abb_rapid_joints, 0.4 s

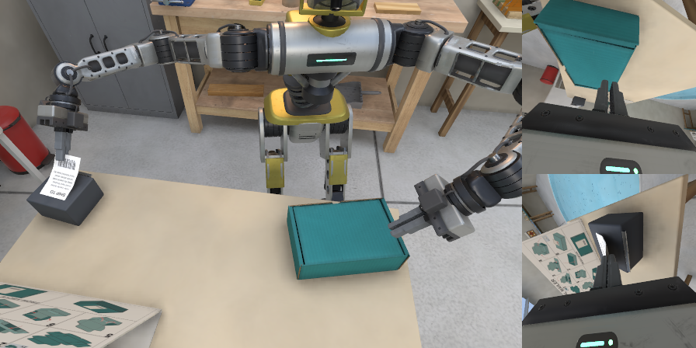R joints 112 134 -98 88 -74 59 -126, 213 -695 125, 74 -12 -66, -63 23 -74, 0. L joints 95 42 -98 90 -56 60 -54, 489 82 141, -2 -62 -79, 100 -3 0, 6. Torso joints 334. Base. Camera 785 -211 681, -65 4 -76, 6 100 -1
T_ROB_R: MoveAbsJ [111.9,133.8,-98.4,87.8,-73.8,58.8,-126.4], vmax, fine, tool0;
T_ROB_R: g_MoveTo 0.1;
T_ROB_L: MoveAbsJ [95.1,42.1,-97.8,89.7,-56.1,60.1,-53.5], vmax, fine, tool0;
T_ROB_L: g_MoveTo 5.5;
Set_torso [333.6];
Set_base [0.0,0.0,0.0];

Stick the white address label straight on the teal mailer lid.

T_ROB_R: MoveAbsJ [106.9,131.5,-89.9,91.4,-73.9,62.1,-118.8], vmax, fine, tool0;
T_ROB_R: g_MoveTo 0.0;
T_ROB_L: g_MoveTo 7.7;
